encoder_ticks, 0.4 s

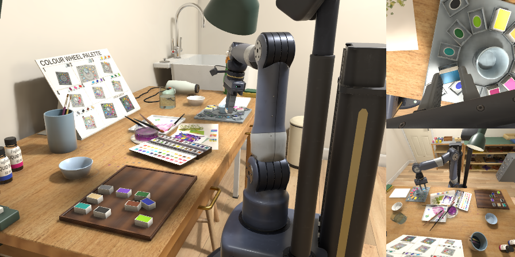R joints 61 7 85 8 84 -92, 264 -305 49, 15 -1 -99, 51 -86 9, 29. Torso joints 128. Base. Camera -57 970 402, 33 -89 -32, -94 -35 -1
2739,2123,3014,2133,3000,998,29,128,0,0,2048

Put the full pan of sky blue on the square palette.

2740,2126,3018,2131,2993,1005,20,128,0,0,2048
